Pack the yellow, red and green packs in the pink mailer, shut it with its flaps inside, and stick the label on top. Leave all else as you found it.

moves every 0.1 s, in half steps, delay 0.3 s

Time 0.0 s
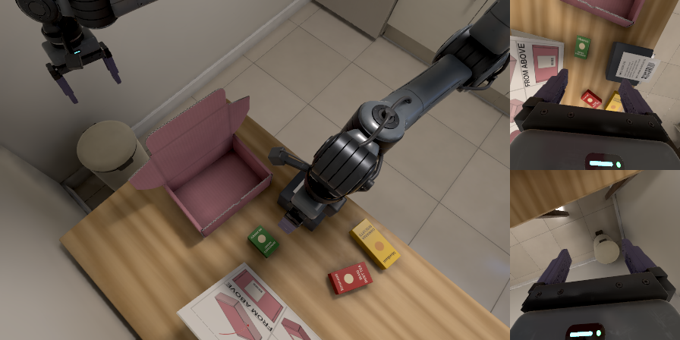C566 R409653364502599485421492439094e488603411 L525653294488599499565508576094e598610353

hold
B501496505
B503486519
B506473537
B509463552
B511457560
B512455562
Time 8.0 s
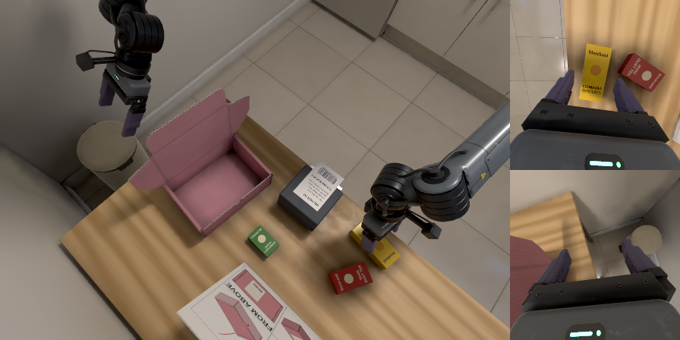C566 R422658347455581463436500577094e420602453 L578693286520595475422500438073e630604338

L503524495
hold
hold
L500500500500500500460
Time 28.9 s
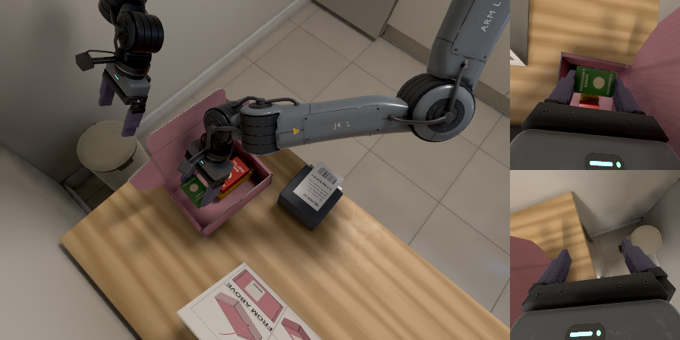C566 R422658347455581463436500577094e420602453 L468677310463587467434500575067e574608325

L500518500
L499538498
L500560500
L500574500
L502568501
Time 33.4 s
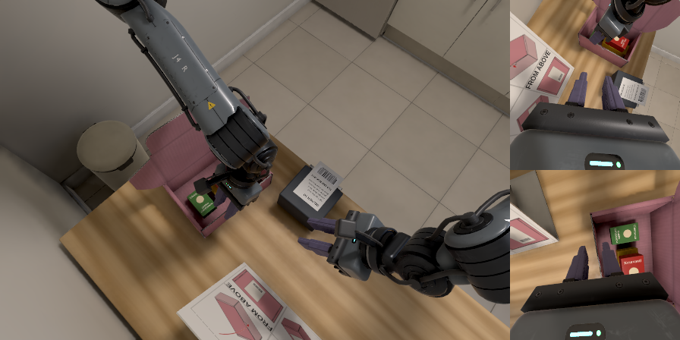C566 R485678300472593475434500575028e451584361 L526646280441574532548500588030e621569304

R489544491500498500500
R491542490
R491542490
R491536492
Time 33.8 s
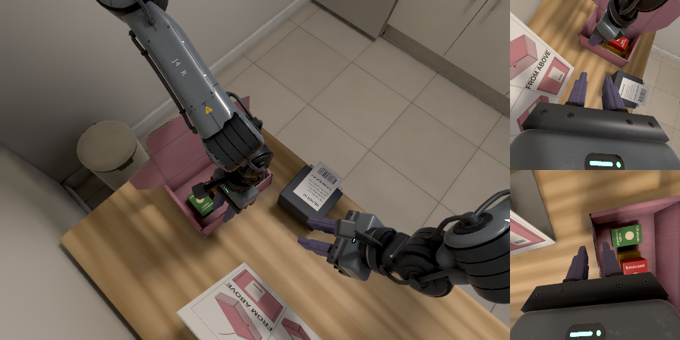C566 R483685298472593475433500574028e453586362 L526646280441574532548500588030e621569304

R494520495
hold
hold
R500500500500500500472
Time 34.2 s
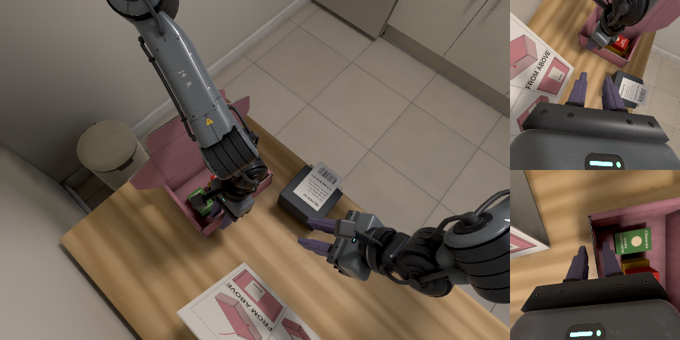C566 R482691297472593475433500574028e456588362 L526646280441574532548500588030e621569304

hold
hold
hold
hold
hold
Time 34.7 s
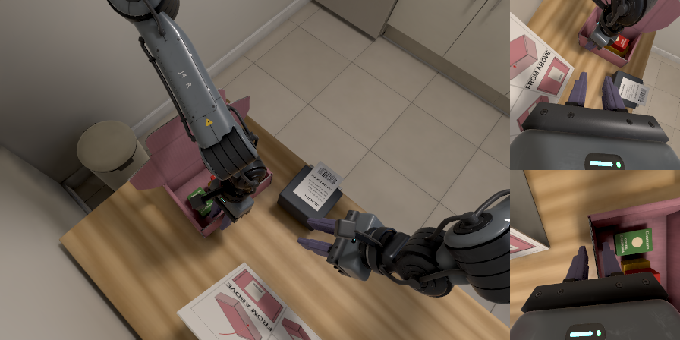C566 R482691297472593475433500574021e456588362 L526646280441574532548500588030e621569304

hold
hold
R507500502500490500500
R516500504500480500500
R523500506500472500500
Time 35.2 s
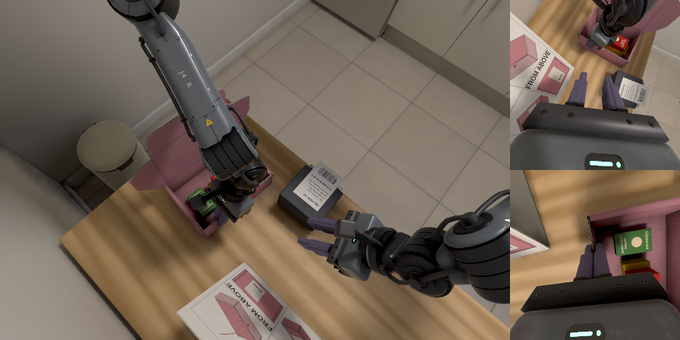C566 R482691297472593475433500574006e456588362 L526646280441574532548500588030e621569304

R529500508500464500500
R530500510500460500500
R526500511500462500500
R525500513499462498500
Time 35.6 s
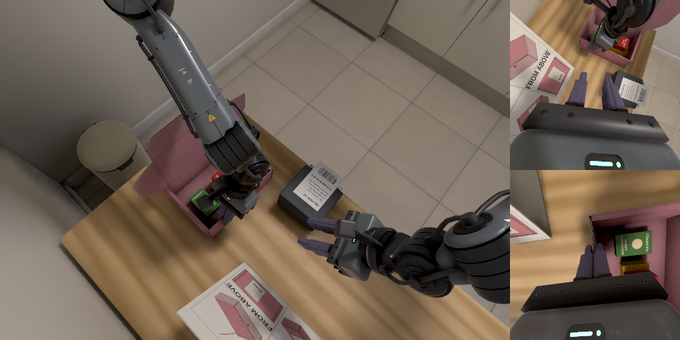C566 R487691299479593469417500556006e453587362 L526646280441574532548500588030e621569304

R525500515499462498500
R524500518500462500500
R522500518500462500500
R521500521500462500500
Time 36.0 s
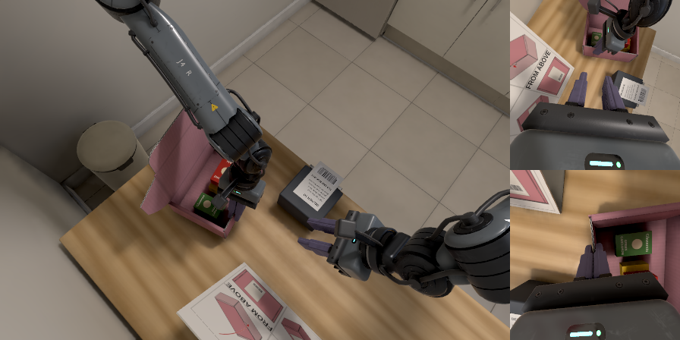C566 R492691301488593464406500533006e449584362 L526646280441574532548500588030e621569304

R519500523500462500500
R518500524502462499500
R516500525502462499500
R514500527500462500500e484478496
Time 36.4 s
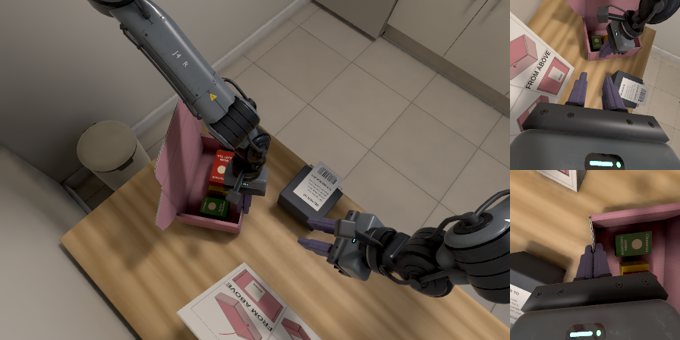C566 R497691306498593462400500505006e445581362 L526646280441574532548500588030e621569304

R513500530500464500500e478486504
R510500528500464500500e474496512
R509500531501462498500e476494509
R507500531502462499500e473498514
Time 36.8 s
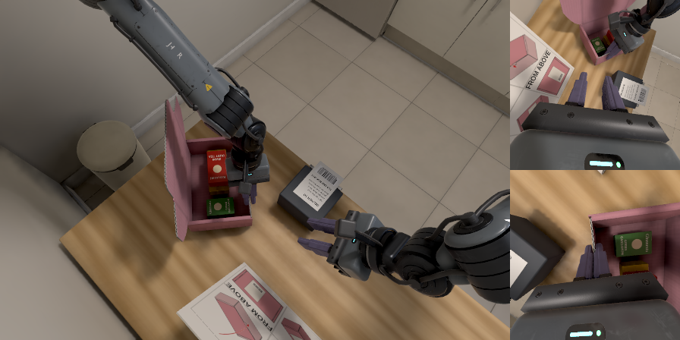C566 R500691312508593463403499476006e441577361 L526646280441574532548500588030e621569304

R503500530500462500500e474502516
R501500531500462500500e471504521
R499500532500462500500e474502518
R497500532500462500500e477496513
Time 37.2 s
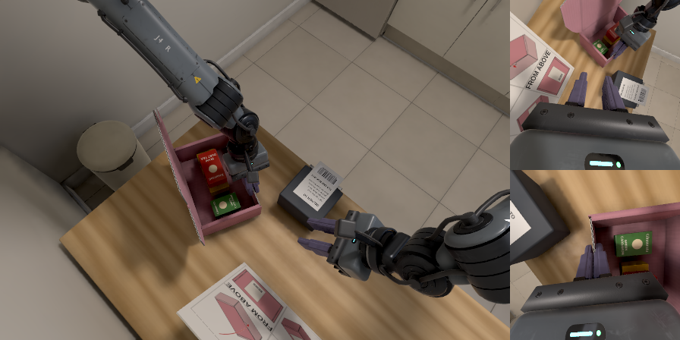C566 R502691319519593467413500450006e436577365 L526646280441574532548500588030e621569304

R496500530500462500500e477498515
R494500529502462499500e479496515
R490500530502464499500e479498515
R491500526500468500500e482502516
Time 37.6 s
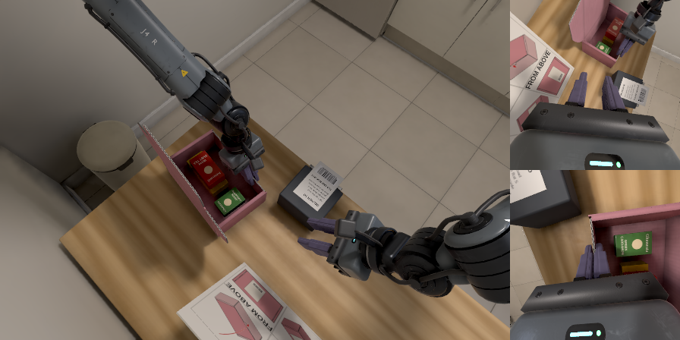C566 R501691327528593475434500425006e430577368 L526646280441574532548500588030e621569304

R493500519500476500518e486500510
R497500509500486500500
hold
hold
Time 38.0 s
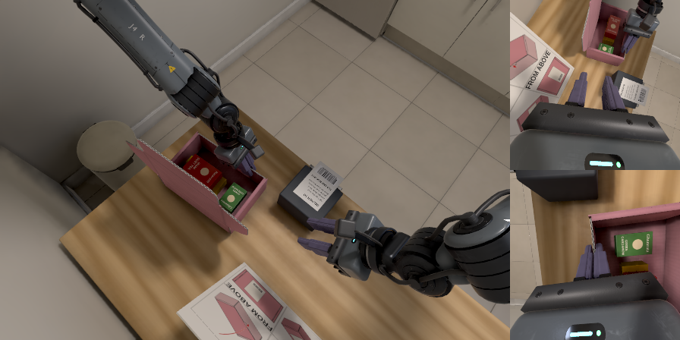C566 R499691331532593481450500413006e426577371 L526646280441574532548500588030e621569304

hold
hold
hold
hold
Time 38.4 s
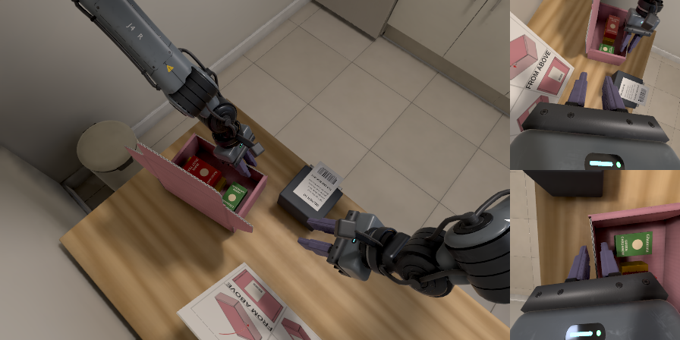C566 R499691332533593482452500412024e426577371 L526646280441574532548500588030e621569304

R493474504499502496500 L478510504500502500500
R483446507496502493506 L454520507500504500500
R458432514495502491500 L428528509500504500500
R441430520495502491500 L417534510500506500500
R423440523496502493500 L428530511500506500500
R410456527498502494500e430468586 L448520507
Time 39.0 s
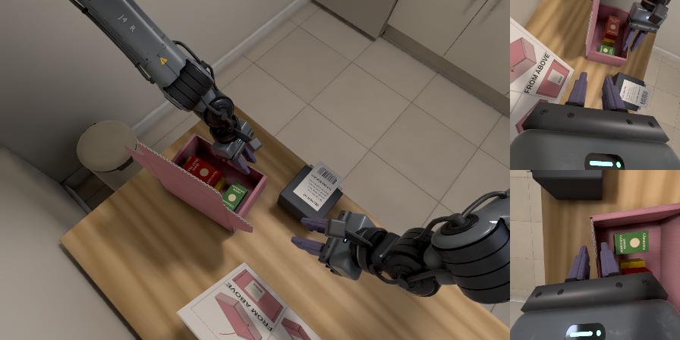C566 R496684333536591480451500413024e418571376 L519649281442574533550500587030e613572302

R406464528e438474592 L476512503
R404468529499500496500e448464584
R405468524497500497500
R403468525499500496500e463470586
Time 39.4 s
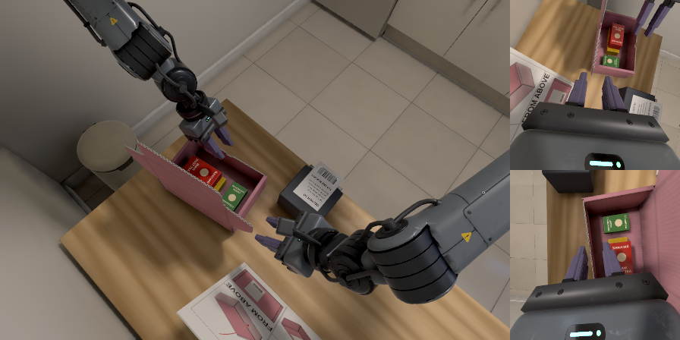C566 R476670339540589477450500414030e402562393 L505655283443574535552500585030e601575301

R404466527499500496500e471480590
R404466527 L500500500
R404466527499502498500 L500500500500502500500
R404468527499502496500
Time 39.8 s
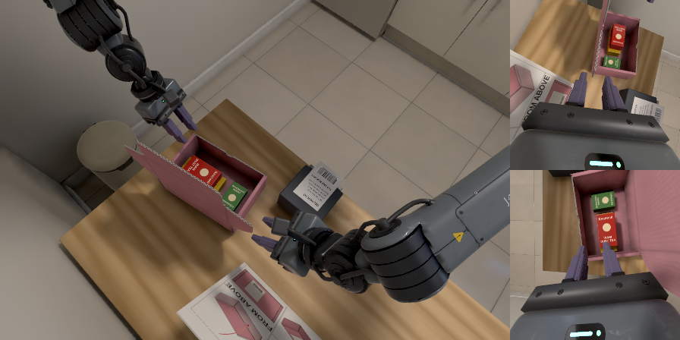C566 R457664344542587475450500414030e394555412 L505655283443574535552500585030e601576301

R404468527
R408466519499500496500 L500500500
R428468488496502495500
R455472453496502495500
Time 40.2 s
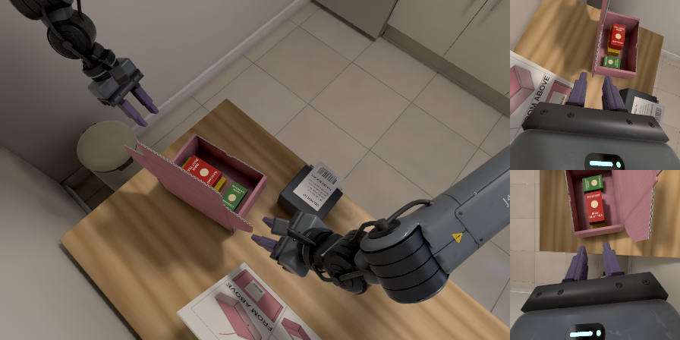C566 R435656350544586474449500414030e391550428 L505655283443574535553500585030e601575300

R499482425498500494500
R534492411496502495500e504504424
R544500422497502497500
R532500447499502498500
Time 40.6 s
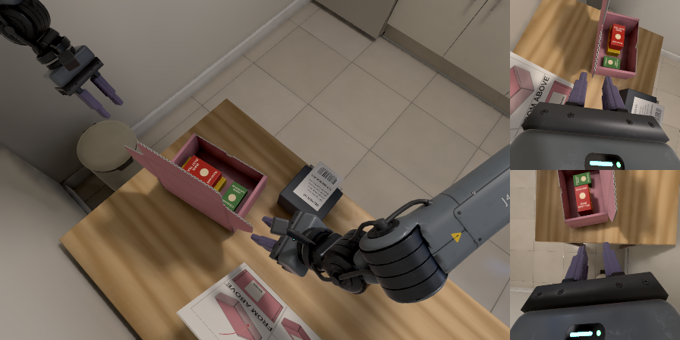C566 R423649343547583471448500415030e391548426 L505655283443574535553500585030e601575300

R515500473499500498500
hold
R502500499
hold
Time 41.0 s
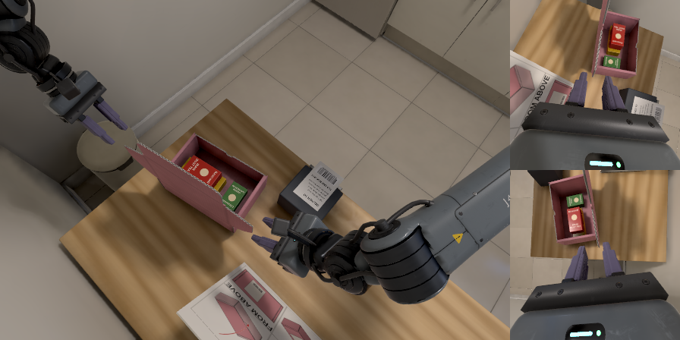C566 R430649330549582470447501415030e393549414 L505655283443574535553500585030e601575300

hold
hold
R507516494500502500500 L488514503
R513532488 L476528509
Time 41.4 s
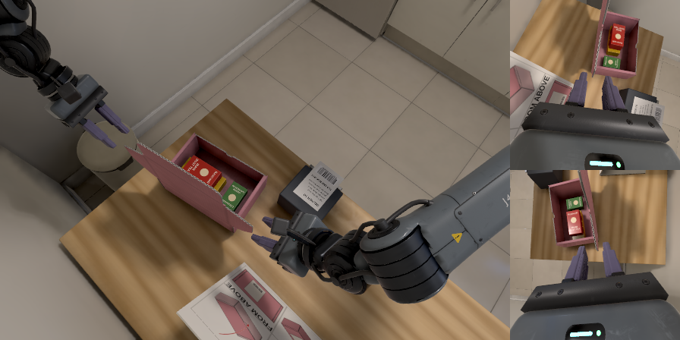C566 R430649330549582470448500415030e393549414 L505655283443574535553500585030e601575300

R519540486 L469536515
R523542485 L469538515
R523538485 L473536514
R519530488 L479528513
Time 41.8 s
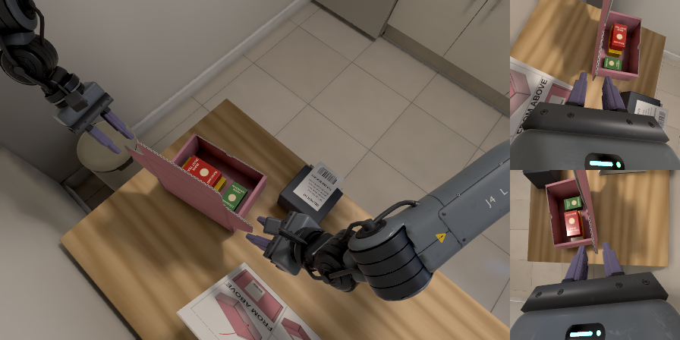C566 R433655328549582470447500415030e394553411 L501660285443574536553500585030e596578301

R508516493 L488516508
hold
R500500500
R501500502500500500470 L499498498500500500470
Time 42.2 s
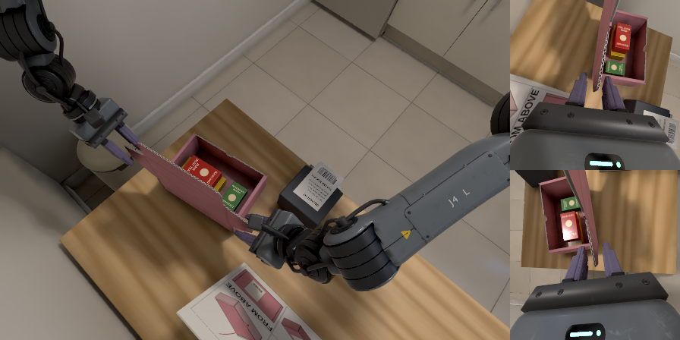C566 R437661325549582470447500415030e396557406 L496666288443574536553500585030e591581302

hold
L500500500
hold
hold
hold
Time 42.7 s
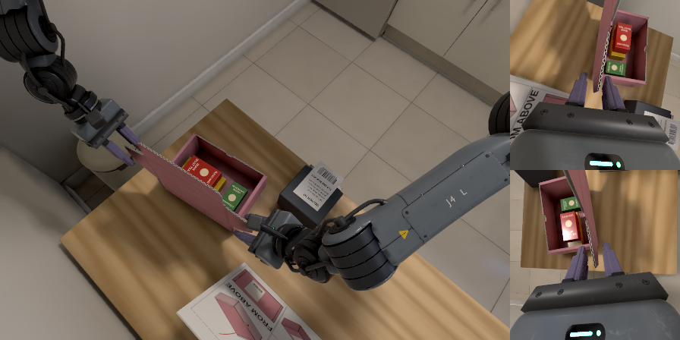C566 R437661325549582470447500415019e396557406 L496666287443574536553500585025e591581302

hold
hold
R503500503496508501500 L501500504496492501500
R507502508493518504500 L505500509493482504500
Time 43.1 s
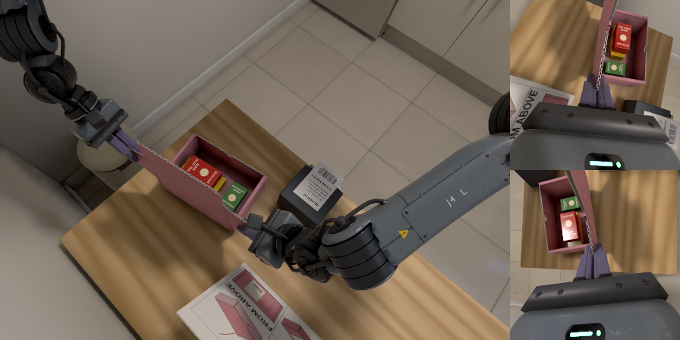C566 R437661325549582470447500415006e396557406 L496666288443574536553500585006e591581302

R511502516491526505500 L510502518492474507500
R513504517489530505500 L510502518492470509500
R513504517488534503500 L508504519491468511500
R515504516486534502500 L506504519491466511500
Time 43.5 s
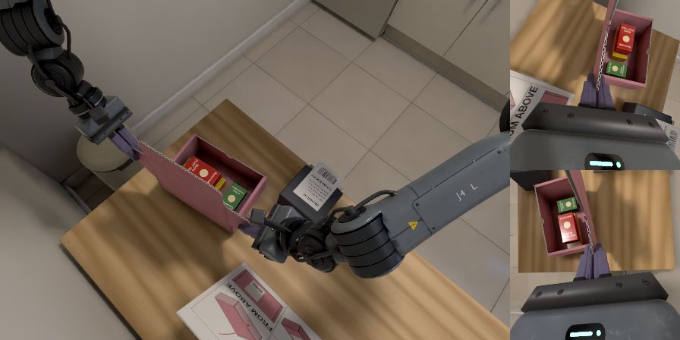C566 R438661327541581459435494424006e394558413 L498666290437574523540506591006e601584305

R515506514486534502500 L506504521493466511500
R515506514486534502500 L506506519493468511500
R514506512487534500500 L503506518493468512500
R515508510487534500500e505524511 L501506518493466512500
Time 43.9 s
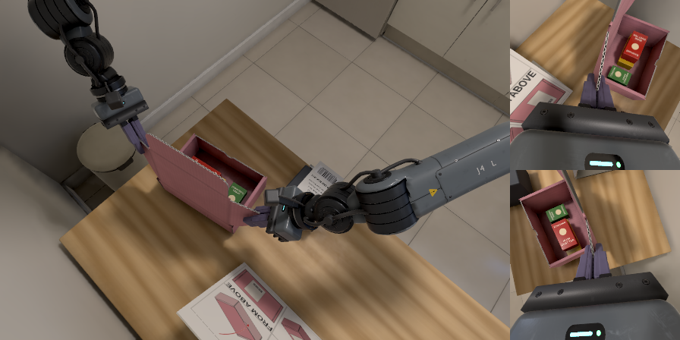C566 R441662331528578444420486441006e393561423 L499667293429570503518513597006e615590313

R515508508487532500500e507526504 L501506516495466512500
R515508508489532497500e509530502 L499506517495466512500
R515508508489534497500 L499506517497466511500
R515508508489534497500 L499508517497466511500
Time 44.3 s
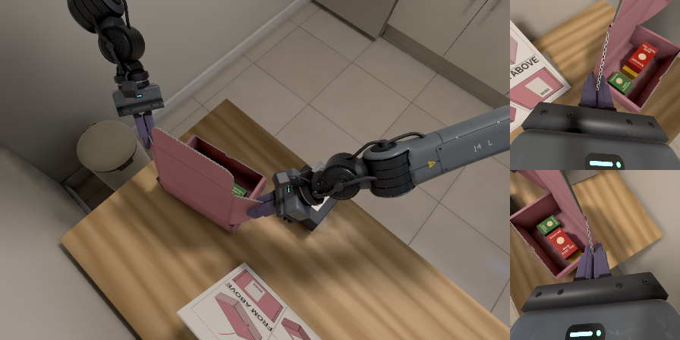C566 R444663333509571430407481468006e394566426 L500668298425562479488518598006e622595321

R516508506489532497500 L498508515498468513500
R516508506488532495500 L496508516498468513500
R516508504488532495500 L494506514499466511500
R515506502490532495500 L493506512501466510500
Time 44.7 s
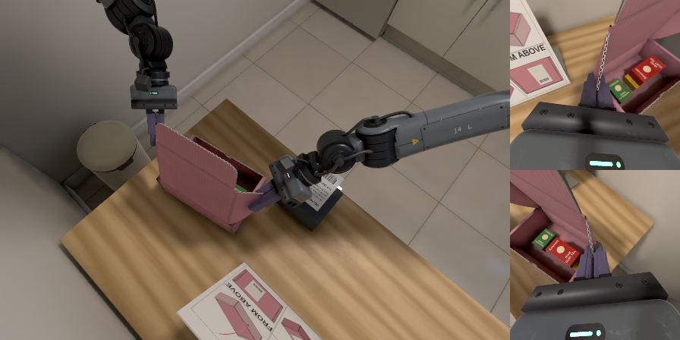C566 R447664335492564424402482495006e398575425 L500669301427555459462517591006e623603330

R515506500491532492500 L493506512503466512500
R514506498489532493500 L493504512503466512500
R514506498489534493500 L491504511502466512500
R514506498489534493500 L491506511502466512500
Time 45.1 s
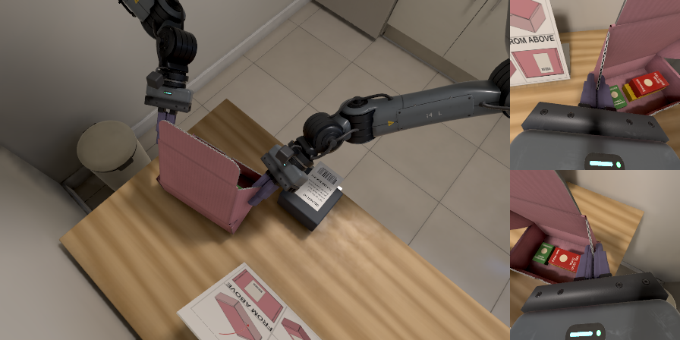C566 R450665336476559423403489521006e404587422 L499670304435549442439511578006e618612340

R516506497488532493500 L491506511502466512500
R516508497486530494500e570570496 L493506511500468513500
R516510499482524497500e583580546 L495508510496474514500
R516514504480520502500e589578576 L497510511490480515500
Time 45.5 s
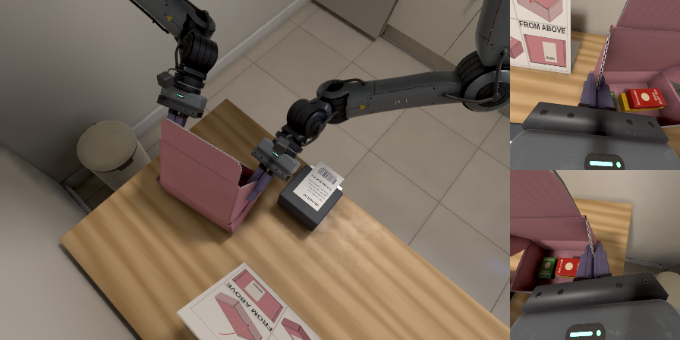C566 R453666335460555426411497546006e416600416 L497671306447544428420503560006e608620351

R512518511479514506500e585562569 L500514513486484517500
R510522514474510512500e579548554 L502518512480490518500
R509526516471504515500e573536541 L505522509474496518500
R509526516472500519500e564528531 L507524508471500515500
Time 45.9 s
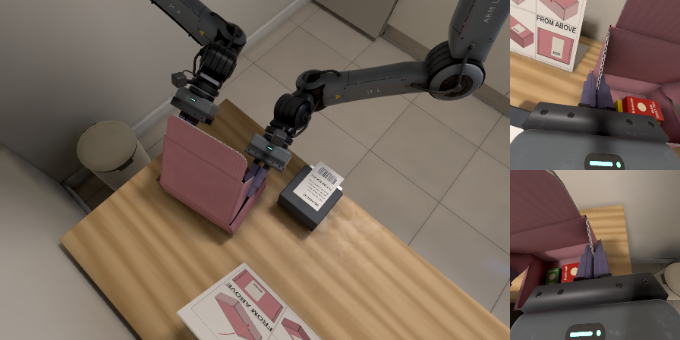C566 R455669336449541425418503557006e434616428 L497674309453530417413496549006e598625361

R508526514476496518500e557522525 L506522507472502512500
R507522510480496516500e551516518 L506518505478502511500
R504516507487496512510e537510512 L502514501485502506500
R505508503 L502506499492500502500
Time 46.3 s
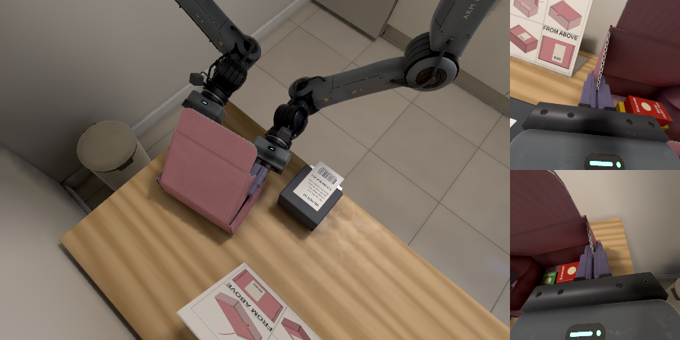C566 R457674339445520419418504557006e448622435 L498678310450508414414497550006e589627367

hold
hold
hold
L500500500
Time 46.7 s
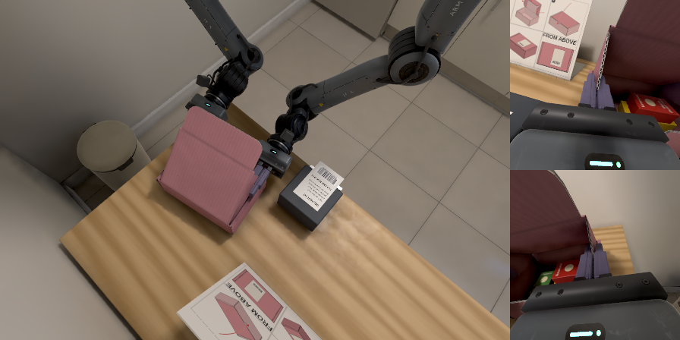C566 R457676340445512417417502555007e453624436 L498680311448500414414497552006e584627370

hold
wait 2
R511498522504496501500e498496530
R521494544509490502500e493492561
R521486556514482504500e471478579
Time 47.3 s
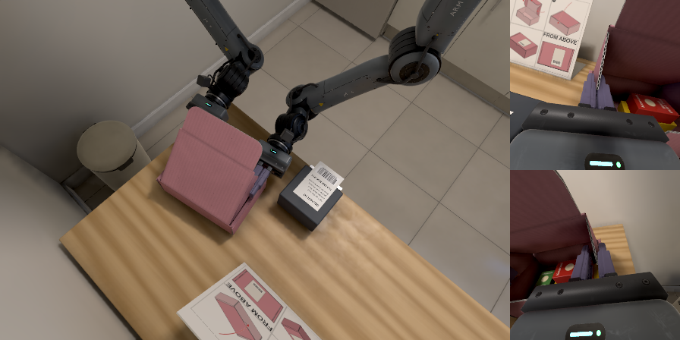C566 R457676340446512417417502555016e453624436 L498680311449500414414498551006e584627370

R507472552519478507500e447464581
R485456540521476506500e415448565
R469448528521472506500
R461444522521472508500
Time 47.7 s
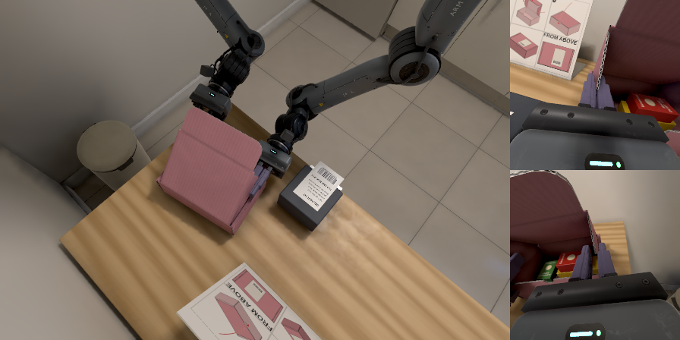C566 R461674349453519413412496547016e447619452 L499680311449500414414498551006e584627370

R465444521523472508540e391410518
R475446514523472506540e400408507
R478450504523472506540
R489452493523472508540
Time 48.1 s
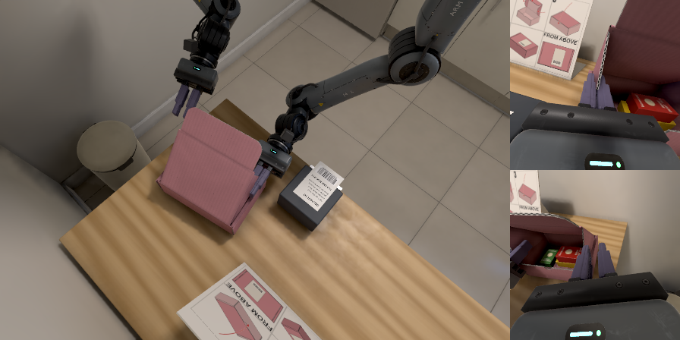C566 R455662356470532410405485526016e423602459 L498680311449500414414497551006e584627370

R497454484523474508534
R502454479523474506500
R505456475523472506500
R509460474523472506500
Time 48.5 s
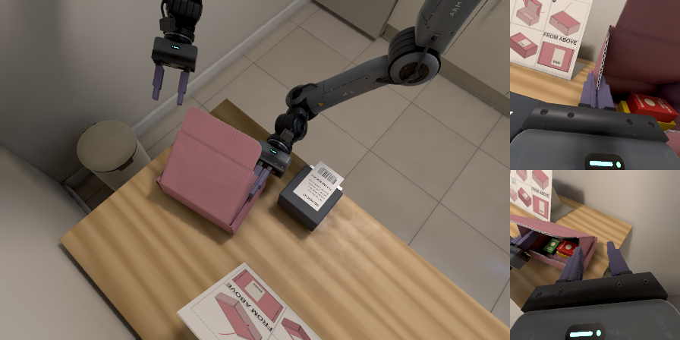C566 R451650355488549413403476500065e407584459 L498680311449500414414497551006e584627370

R514464471525472505500
R520470469525472505500
R526478467523474508500
R535488463525474507500
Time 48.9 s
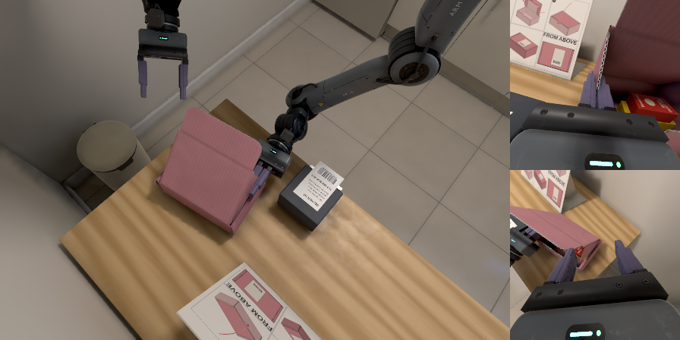C566 R454641350503563422407474475070e399570456 L498680311449500414414498551006e584627370

R542496458525472505500
R547504455525472505500
R555510452525474507500
R556512450525474507500
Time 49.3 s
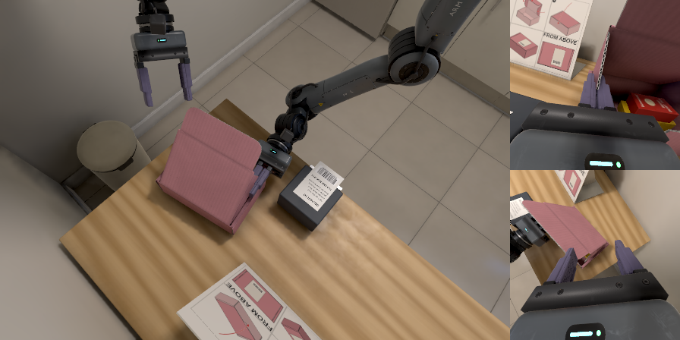C566 R461637342514576436416475452070e397573442 L498680311449500414414498551006e584627370

R559512451525472507500
R558514456525472507500
R558518464525474507500e542492375
R553532482521476508500e537482399
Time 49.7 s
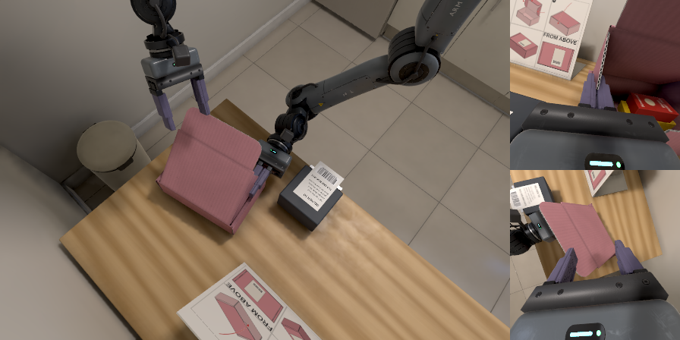C566 R472640331520587455429481432070e403582413 L498680311449500414414498551006e584627370

R546548499515480508500e535500435
R536558516505486509500
R527562521495492510500
R512568513488496510500
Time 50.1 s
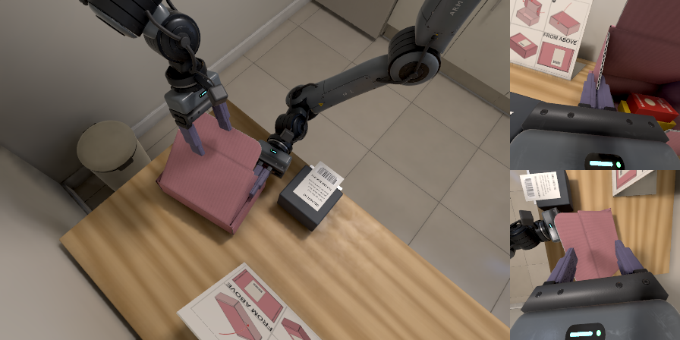C566 R484647327522594472444489418070e411581391 L498680311449500414414498551006e584627370

R501570496486500508500
R485566477493502504500
R478558467505502496500
R477544465517500489500
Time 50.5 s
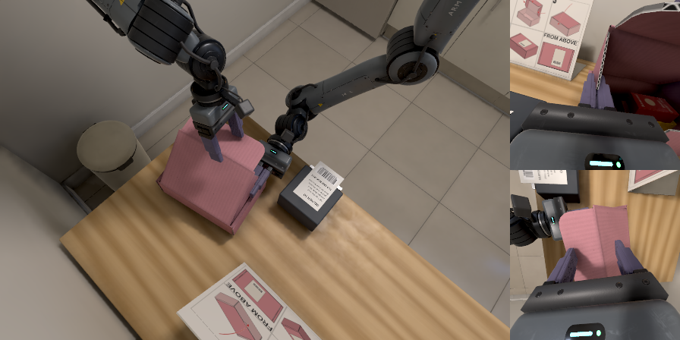C566 R487659329517593469448481416070e414588394 L499680311449499414414498551006e583627370

R478530469525500484500
R482518476525502484500
R489516484521502485500 L501500502500500500510
R494514493512500490500 L501500504
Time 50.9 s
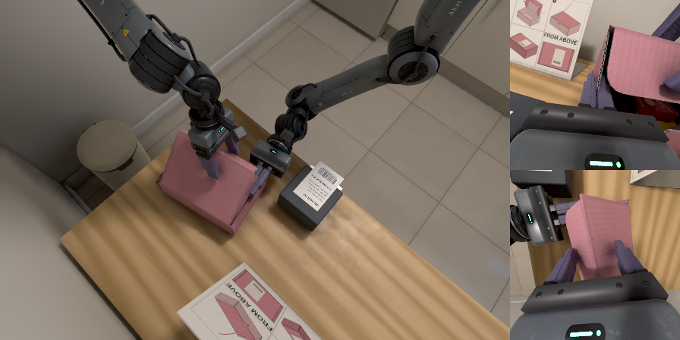C566 R484670323521595476448490415071e417589390 L498680311449500414414498551006e584627370

R498510499505500496497
R501508502502500499496
R501508502502500499508
R501506502
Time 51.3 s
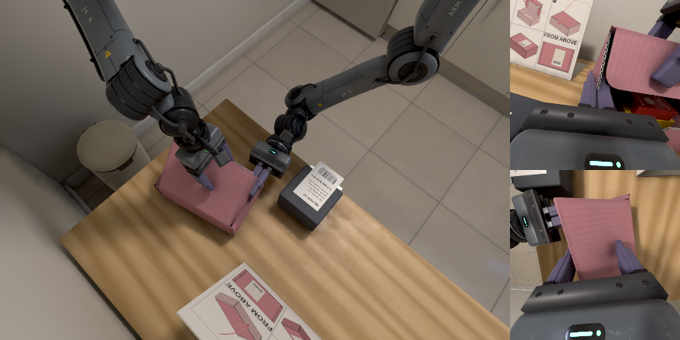C566 R482671320528595487447505415071e420588387 L498680310449500414414498551006e584627370

L503500503
L515498523e523502520
L530498543e537502533
L547496561503500503500e554500542
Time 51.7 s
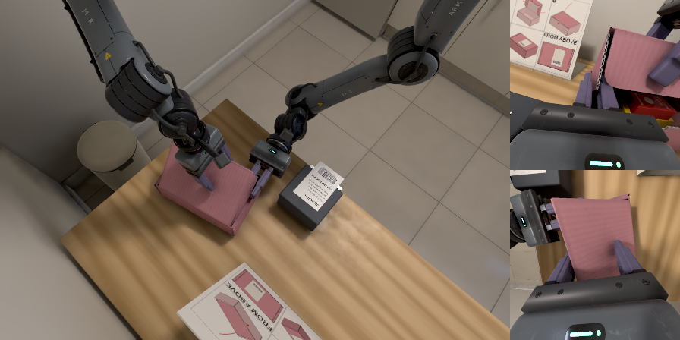C566 R482672320528595488447504415070e420588386 L498680311449500414414498551016e584627370

R501506502499502498500 L561492563507500508500e568496546
R501512502493502504500 L569486548514498519500e578490544
R501518504484502509500 L571480527518498526510e581484532
R501526504477500513500 L570480517521498529500
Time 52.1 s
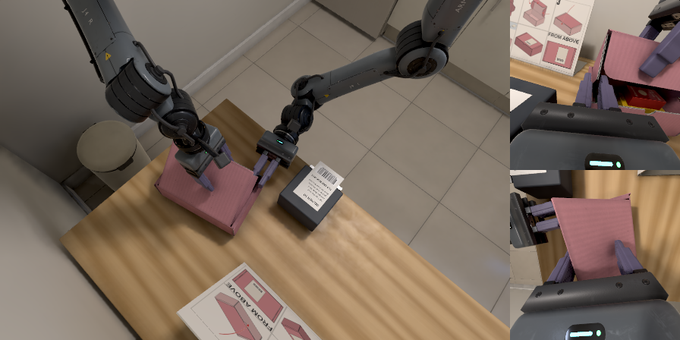C566 R482672320528595487447504415070e420588387 L508679323449501414414494551016e596627379

R502530506474500516500 L566486518523500529500
R502532508474502516500 L559496522523502529500
R505530509483502511524 L553504524524504526500
R510524518503502497500 L548508527526506524500
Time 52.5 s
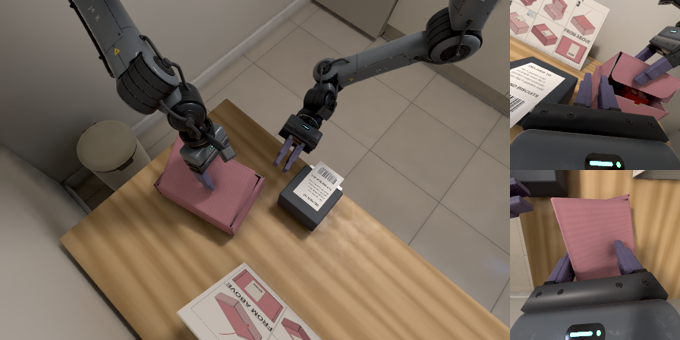C566 R482676321519594472448485416070e418591392 L523675328449505414418468547026e613623384

R514516525523502485500 L548508527526508524500
R513516523530500481500 L546510528526508526500
R510520520530500481500 L546512530526508526500
R505516509526502482500 L549510531528506523500
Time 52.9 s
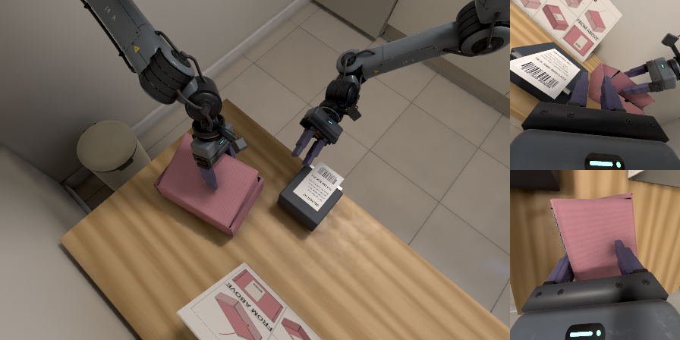C566 R484679323517594469448482417073e418593394 L534676333444511418428444541026e626617384

R500508500523502485500 L547508524528506523500
R498510501519502488500 L546510520526508524500
R498512501514500492500 L546512515526508524500
R498510501510500493500 L548512509526508524500
